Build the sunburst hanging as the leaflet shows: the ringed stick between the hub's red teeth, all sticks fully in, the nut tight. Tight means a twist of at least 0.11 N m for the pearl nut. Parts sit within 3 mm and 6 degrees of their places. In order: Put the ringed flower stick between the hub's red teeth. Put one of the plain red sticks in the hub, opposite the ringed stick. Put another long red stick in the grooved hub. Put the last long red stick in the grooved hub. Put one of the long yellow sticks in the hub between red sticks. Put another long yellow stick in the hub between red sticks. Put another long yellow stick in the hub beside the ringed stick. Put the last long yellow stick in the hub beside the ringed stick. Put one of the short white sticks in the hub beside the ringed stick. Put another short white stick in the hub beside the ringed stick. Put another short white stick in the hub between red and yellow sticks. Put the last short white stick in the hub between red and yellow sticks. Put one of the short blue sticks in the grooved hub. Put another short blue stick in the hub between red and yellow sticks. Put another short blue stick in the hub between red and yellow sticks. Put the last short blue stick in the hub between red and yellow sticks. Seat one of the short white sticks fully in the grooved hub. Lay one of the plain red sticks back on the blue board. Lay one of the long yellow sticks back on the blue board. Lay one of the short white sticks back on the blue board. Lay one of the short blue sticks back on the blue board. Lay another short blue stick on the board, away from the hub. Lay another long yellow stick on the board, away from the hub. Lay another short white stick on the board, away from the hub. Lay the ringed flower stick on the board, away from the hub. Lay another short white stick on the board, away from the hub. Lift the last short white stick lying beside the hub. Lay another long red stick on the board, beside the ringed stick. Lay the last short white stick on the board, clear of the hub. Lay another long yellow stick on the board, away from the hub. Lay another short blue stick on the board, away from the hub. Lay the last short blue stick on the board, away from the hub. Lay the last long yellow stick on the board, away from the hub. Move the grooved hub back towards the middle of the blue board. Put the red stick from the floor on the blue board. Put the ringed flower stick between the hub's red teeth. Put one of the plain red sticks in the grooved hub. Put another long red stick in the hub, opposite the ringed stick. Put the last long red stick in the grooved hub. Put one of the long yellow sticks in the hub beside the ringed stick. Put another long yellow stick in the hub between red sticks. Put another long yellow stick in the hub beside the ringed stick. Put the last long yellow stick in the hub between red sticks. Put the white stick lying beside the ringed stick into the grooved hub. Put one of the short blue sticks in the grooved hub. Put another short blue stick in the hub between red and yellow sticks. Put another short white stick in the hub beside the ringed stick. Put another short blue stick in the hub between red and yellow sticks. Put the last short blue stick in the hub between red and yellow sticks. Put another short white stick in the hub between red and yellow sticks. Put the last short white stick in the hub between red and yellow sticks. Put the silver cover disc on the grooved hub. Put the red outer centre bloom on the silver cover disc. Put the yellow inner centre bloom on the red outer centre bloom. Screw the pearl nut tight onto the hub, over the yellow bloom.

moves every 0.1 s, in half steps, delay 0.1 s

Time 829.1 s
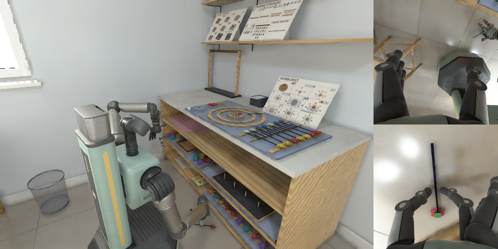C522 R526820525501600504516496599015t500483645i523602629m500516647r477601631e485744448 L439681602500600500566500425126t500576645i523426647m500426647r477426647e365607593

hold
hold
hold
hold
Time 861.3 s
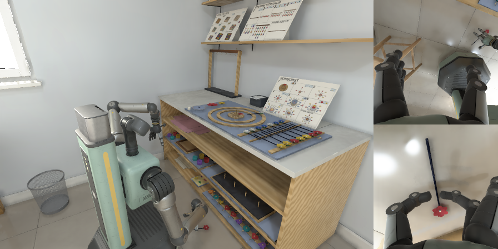C522 R514821517499600505496495600015t500483629i523603629m500515631r477602629e487744438 L439681602500600500566500425126t500576645i523426647m500426647r477426647e365607593

R482520498501488499500
R492520500500494500500
R499514501
R500508500
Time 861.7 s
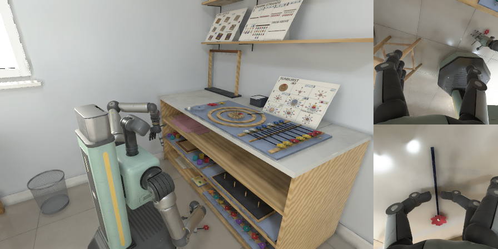C522 R511825517499600505490495599015t500483629i523603629m500515631r477602629e489744436 L439681602500600500566500425126t500576645i523426647m500426647r477426647e365607593

hold
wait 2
R500500500
R500502500
R500504500
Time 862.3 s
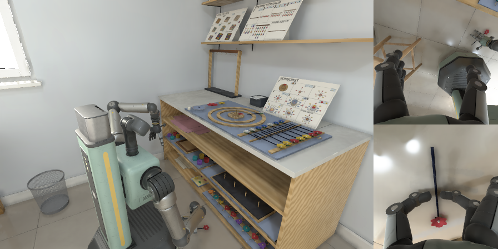C522 R511826517499600505490494599015t500483629i523603629m500515631r477602629e490744436 L439681602500600500566500425126t500576645i523426647m500426647r477426647e366607593

R500504500
R500502500
R500502500
R500504500
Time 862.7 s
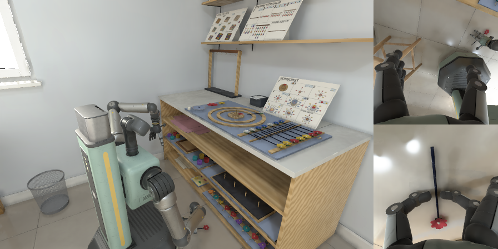C522 R511827517499600505490495599015t500483629i523603629m500515631r477602629e490743436 L439681602500600500566500425126t500576645i523426647m500426647r477426647e366607593

R500504500
R500498500
hold
hold
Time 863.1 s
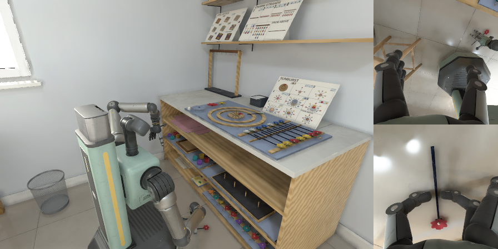C522 R511827517499600505490495599015t500483629i523603629m500515631r477602629e490743436 L439681602500600500566500425126t500576645i523426647m500426647r477426647e366607593

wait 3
Rt500502500m500498500
Rt500505500m500495500
hold
Rt500504500m500495500
Rt500504500m500495500
Rm500495500
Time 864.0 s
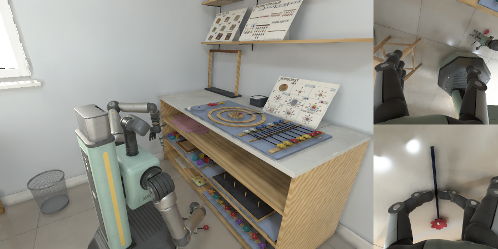C522 R511827517499600505490495599005t500487629i523603629m500510631r477602629e490743436 L439681602500600500566500425126t500576645i523426647m500426647r477426647e366607593

Rt500503500m500495500
R500500500t500504500m500496500
Rt500502500m500499500
Rt500501499i500499501m500497498r500499501
Rt500502498i500494505m500494496r500495504
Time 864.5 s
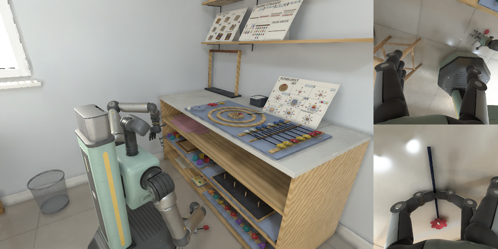C522 R511827517499600505490494599000t500490629i523602629m500506631r477602630e490743436 L439681602500600500566500425126t500576645i523426647m500426647r477426647e366607593

Rr500494505
Rt500503498i500494505r500494505
Ri500503498r500503498
Ri500503497r500503498
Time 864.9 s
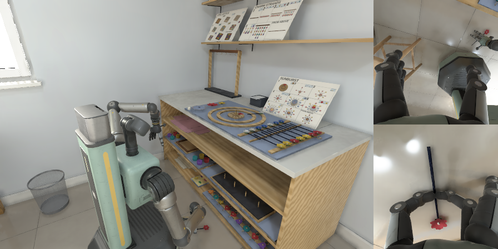C522 R511827517499600505490495599000t500490629i523597634m500506631r477597634e490743436 L439681602500600500566500425126t500576645i523426647m500426647r477426647e366607593

Ri500502498r500502499
Ri500502499r500501499
Ri500504497r500501499
Rr500501499
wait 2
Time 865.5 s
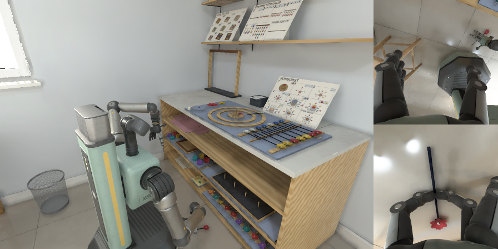C522 R511827517499600505490495599000t500490629i523603628m500506631r477600631e490743436 L439681602500600500566500425126t500576645i523426647m500426647r477426647e366607593

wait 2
R500494500
R500488500
R500484500
R500482500
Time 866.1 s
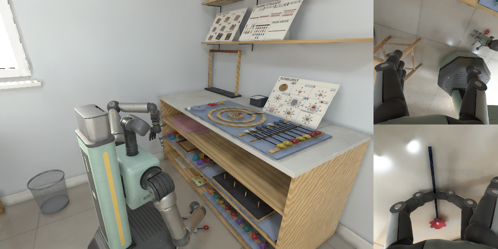C522 R511825516499600505490494599000t500490629i523603628m500506631r477600631e489744436 L439681602500600500566500425126t500576645i523426647m500426647r477426647e366607593

R497478500
R496476498
R494472497
R493470496
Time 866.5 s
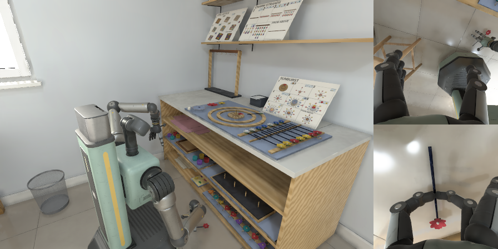C522 R510819516499600506490494599000t500490629i523603628m500506631r477600631e485745437 L439681602500600500566500425126t500576645i523426647m500426647r477426647e366607593

R492470497
R493472496
R494480497
R497486497
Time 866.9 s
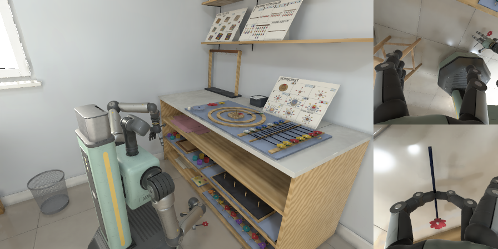C522 R509814515499600506490494599000t500490629i523603628m500506631r477600631e479746439 L439681602500600500566500425126t500576645i523426647m500426647r477426647e366607593

hold
Re491502503
hold
hold
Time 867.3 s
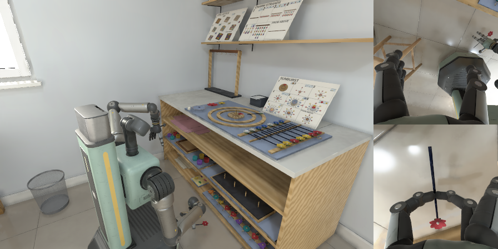C522 R509813515499600506490494599000t500490629i523603628m500506631r477600631e476746440 L439681602500600500566500425126t500576645i523426647m500426647r477426647e366607593

hold
hold
R499498501
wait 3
R500496500
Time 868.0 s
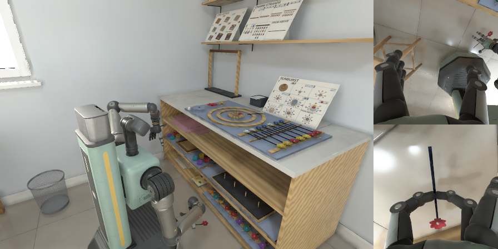C522 R509813515499600505490494599000t500490629i523603628m500506631r477600631e476746440 L439681602500600500566500425126t500576645i523426647m500426647r477426647e366607593

R500492500e500494500 L500492497e501492499
R499486501e501486499 L499484499e501486499
R500480500e503478497 L499478499e501480501
R500474500e501474499 L501474499e501474501
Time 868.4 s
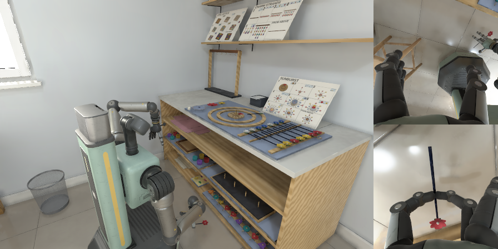C522 R509811515499600506490494599000t500490629i523603628m500506631r477600631e476743440 L439678602500600500566500425126t500576645i523426647m500426647r477426647e365604592

R500468500e501468499 L501468499e503468500
R500462500e501462499 L499462499e501462501
R499456499e500458500 L499456499e501458501
R499450499e494458506 L500450497e501456499
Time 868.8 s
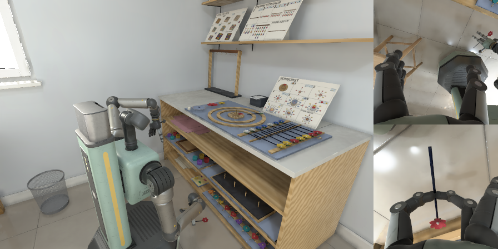C522 R508802515499600506490494599000t500490629i523603628m500506631r477600631e476735440 L439670602500600500566500425126t500576645i523426647m500426647r477426647e365596592

R500446500e483460514 L500444497e503454497
R500450500e487460512 L499448499e503456497
R500458500e500460503 L501456499e501458499
R501460499e504460499 L501460499e503460500
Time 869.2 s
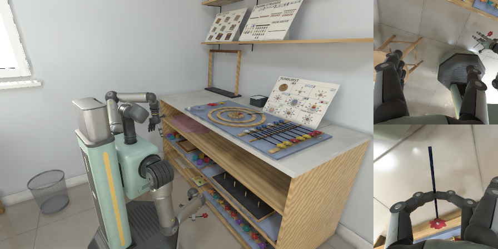C522 R508791515499600506490494599000t500490629i523603628m500506631r477600631e473726442 L439658602500600500566500425126t500576645i523426647m500426647r477426647e366586592

R501458499e503460500 L500458497e501460501
R500458500e501460501 L499458499e501460501
R500460500e504460499 L499460499e501460501
R500460500e501460499 L500458497e503460500
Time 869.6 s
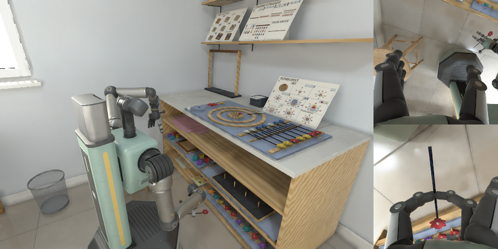C522 R509782515499600505490494599000t500490629i523603628m500506631r477600631e474718442 L439649602500600500566500425126t500576645i523426647m500426647r477426647e366577592

R500460500e501460499 L500458497e503458500
R500458500e499460501 L500456497e503458500
R500458500e501458501 L500458497e501458501
R499456499e499458501 L499456499e503458500
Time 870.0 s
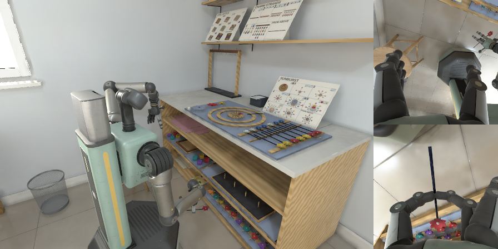C522 R508773515499600505490494599000t500490629i523603628m500506631r477600631e473708442 L439640601500600500566500425126t500576645i523426647m500426647r477426647e366568592

R501456499e500458500 L500458500e501458501
R500454500e500458503 L501454499e503456500
R500458500e503458500 L500456497e503458500
R500460500e504458499 L500458497e501460501
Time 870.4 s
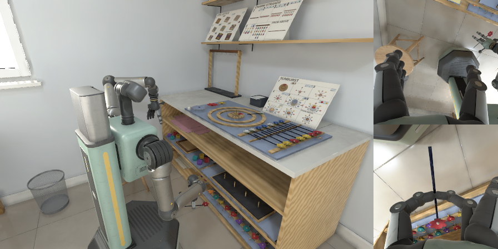C522 R509764516499600506490494599000t500490629i523603628m500506631r477600631e473699442 L439632602500600500566500425126t500576645i523426647m500426647r477426647e366559592

R500460497e506458497 L499460499e501460501
R501456499e501458501 L499456499e503458500
R500458500e500460500 L500456497e503458500
R499458499e501458499 L500458497e503458500
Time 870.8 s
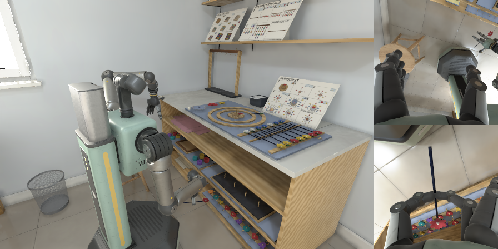C522 R509754515499600506490494599000t500490629i523603628m500506631r477600631e473690442 L439622602500600500566500425126t500576645i523426647m500426647r477426647e366550592

R499458499e501458501 L500456497e503458500
R500458500e503458500 L500456497e501460501
R500456500e501458501 L500456497e501458501
R501456499e499458501 L500456497e503456500
